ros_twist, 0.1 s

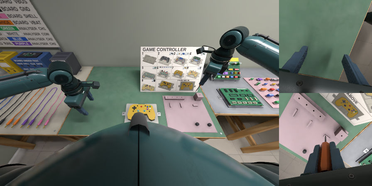R 455 -336 191, -1 -1 -100, 79 -62 0, 19. L 349 256 128, 0 0 -100, -100 2 0, 74. Base. Head 0 52. Camera 105 0 535, 62 0 -78, -1 -100 0

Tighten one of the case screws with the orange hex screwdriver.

right_twist: {linear: {x: -0.051, y: 0.160, z: -0.016}, angular: {x: 0.07, y: 0.01, z: 2.04}}
right_gripper: {position: 0.000}
left_twist: {linear: {x: 0.000, y: 0.000, z: 0.000}, angular: {x: 0.00, y: 0.00, z: 0.00}}
left_gripper: {position: 0.074}
cmd_vel: {linear: {x: 0.000, y: 0.000}, angular: {z: 0.00}}
head: {pan: 0.00, tilt: 0.00}
